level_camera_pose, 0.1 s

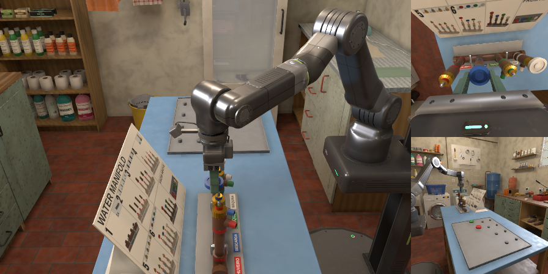R 7 562 705, 0 100 0, 1 0 100, 45. Base. Camera 791, -1 52 85, 100 3 0
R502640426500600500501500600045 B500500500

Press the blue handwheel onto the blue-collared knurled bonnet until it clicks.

R505642426501600500501500600036
